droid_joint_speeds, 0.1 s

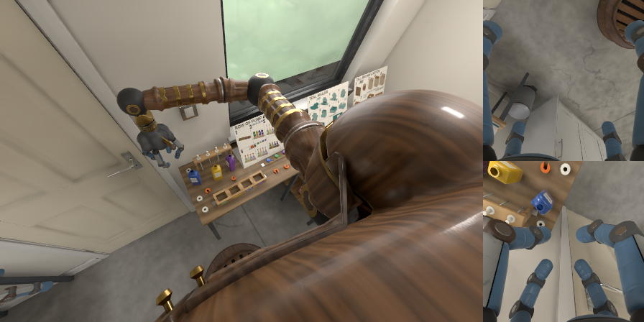R joints 27 80 -87 104 81 -95 11, 635 -12 1146, 0 0 -100, 42 91 0, 54, tips 0 -37 179, 37 0 179, 0 37 178, -37 0 179. L joints -75 -66 103 137 82 -115 117, 366 515 1194, 0 0 -100, 0 -100 0, 195, tips 0 110 179, 110 0 179, 0 -110 179, -110 0 179. Torso joints 499. Base. Head -35 55. Camera 95 -39 1733, 47 -33 -82, -57 -82 0

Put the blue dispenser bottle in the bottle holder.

[0.31, -0.27, -0.22, 0.01, -0.34, 0.14, 0.90, 0.72, 0.000, 0.000, 0.000, 0.000, 0.000, 0.000, 0.000, 0.000, 0.000, 0.000, 0.000, 0.000, 0.00, 0.00, -0.01, 0.00, -0.01, 0.00, -0.01, 0.00, 0.000, 0.000, 0.000, 0.000, 0.000, 0.000, 0.000, 0.000, 0.000, 0.000, 0.000, 0.000, 0.004, 0.000, 0.000, 0.00, 0.00, 0.00]
